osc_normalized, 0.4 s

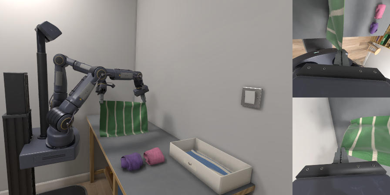R 670 -28 1008, 41 16 -90, -91 6 -41, 2. L 330 -16 1009, -13 -45 -88, 1 -89 46, 2. Base. Camera 65 -1225 1231, 46 88 -14, 89 -46 4

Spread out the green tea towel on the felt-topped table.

[0.005, 0.173, -0.183, 0.017, 0.011, 0.037, 1.00, 0.006, 0.171, -0.187, 0.082, 0.018, -0.011, 1.00, 0.000, 0.000, 0.000]
